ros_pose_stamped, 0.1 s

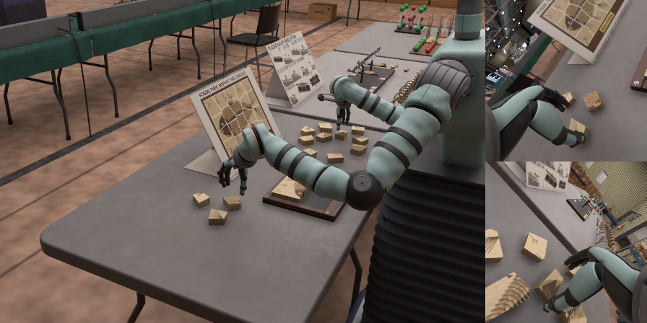R 439 -354 60, 0 1 -100, 1 -100 -1, 69, tips 13 -2 105, 18 80 106, 3 80 106. L 520 372 103, 1 -1 -100, -94 34 -1, 51, tips 13 -7 105, 18 -71 106, 3 -70 105. Base. Camera -55 1443 771, 41 -80 -44, -88 -47 2
right_pose: {position: {x: 0.4388, y: -0.3535, z: 0.0596}, orientation: {x: -1.000, y: -0.005, z: 0.000, w: 0.004}}
right_gripper: {position: 0.0690}
right_thumb: {thumb_x: 0.0127, thumb_y: -0.0015, thumb_z: 0.1046}
right_index: {index_x: 0.0176, index_y: 0.0801, index_z: 0.1057}
right_middle: {middle_x: 0.0033, middle_y: 0.0801, middle_z: 0.1056}
left_pose: {position: {x: 0.5203, y: 0.3722, z: 0.1031}, orientation: {x: -0.576, y: 0.818, z: -0.004, w: 0.001}}
left_gripper: {position: 0.0508}
left_thumb: {thumb_x: 0.0127, thumb_y: -0.0072, thumb_z: 0.1046}
left_index: {index_x: 0.0178, index_y: -0.0708, index_z: 0.1055}
left_middle: {middle_x: 0.0031, middle_y: -0.0705, middle_z: 0.1051}
base: {forward: 0.0000, left: 0.0000, turn_left: 0.000}

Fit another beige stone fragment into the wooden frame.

right_pose: {position: {x: 0.4391, y: -0.3574, z: 0.0523}, orientation: {x: -0.998, y: 0.056, z: 0.003, w: 0.000}}
right_index: {index_x: 0.0176, index_y: 0.0803, index_z: 0.1057}
right_middle: {middle_x: 0.0033, middle_y: 0.0802, middle_z: 0.1056}
left_pose: {position: {x: 0.5205, y: 0.3724, z: 0.1031}, orientation: {x: -0.576, y: 0.818, z: -0.004, w: 0.001}}
left_gripper: {position: 0.0516}
left_thumb: {thumb_x: 0.0128, thumb_y: -0.0066, thumb_z: 0.1045}
left_index: {index_x: 0.0177, index_y: -0.0705, index_z: 0.1055}
left_middle: {middle_x: 0.0032, middle_y: -0.0706, middle_z: 0.1051}
base: {forward: 0.0000, left: -0.0002, turn_left: 0.000}
